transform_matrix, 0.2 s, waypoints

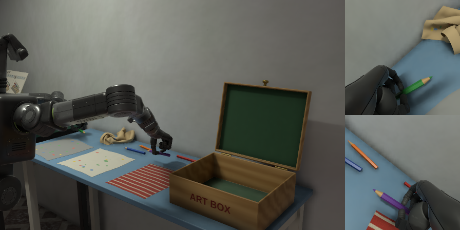R 508 -438 48, 1 0 -100, 99 -16 1, 2, tips 18 34 106, 18 57 107, 6 44 64, -10 42 57, -22 41 53. L 635 181 35, 0 0 -100, -97 26 -1, 2, tips 18 -34 107, 19 -56 108, 6 -44 64, -10 -42 57, -22 -41 52. Base. Camera -765 -1268 615, 83 50 -25, 51 -86 -1
right matrix: 0.165 0.986 0.007 0.508 0.986 -0.165 -0.001 -0.438 0.000 0.007 -1.000 0.048; gripper: 0.002; thumb: 0.018 0.034 0.106; index: 0.018 0.057 0.107; middle: 0.006 0.044 0.064; ring: -0.010 0.042 0.057; little: -0.022 0.041 0.053
left matrix: -0.258 -0.966 0.004 0.635 -0.966 0.258 -0.004 0.181 0.002 -0.005 -1.000 0.035; gripper: 0.002; thumb: 0.018 -0.034 0.107; index: 0.019 -0.056 0.108; middle: 0.006 -0.044 0.064; ring: -0.010 -0.042 0.057; little: -0.022 -0.041 0.052
base: 0.000 0.000 0.000

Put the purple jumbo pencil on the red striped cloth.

right matrix: 0.164 0.986 0.005 0.481 0.986 -0.164 0.000 -0.446 0.001 0.005 -1.000 0.056; gripper: 0.000; thumb: 0.018 0.037 0.104; index: 0.019 0.054 0.106; middle: 0.006 0.045 0.065; ring: -0.010 0.042 0.058; little: -0.021 0.040 0.053
left matrix: -0.258 -0.966 0.005 0.635 -0.966 0.258 -0.003 0.181 0.002 -0.005 -1.000 0.035; gripper: 0.000; thumb: 0.018 -0.036 0.105; index: 0.020 -0.053 0.106; ring: -0.011 -0.042 0.058; little: -0.021 -0.040 0.053
